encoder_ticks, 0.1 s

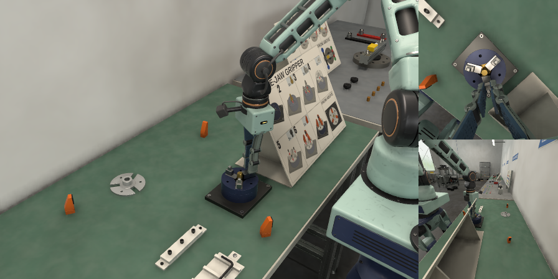R joints 54 46 68 132 117 -49 -5, 381 19 945, 0 0 -100, 89 -46 -1, 11. Torso joints 430. Base. Camera -88 747 1573, 54 -64 -54, -76 -65 0
2663,2575,2824,3546,3381,1494,1996,11,430,0,0,2048

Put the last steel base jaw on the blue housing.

2661,2576,2820,3546,3377,1497,1999,0,430,0,0,2048
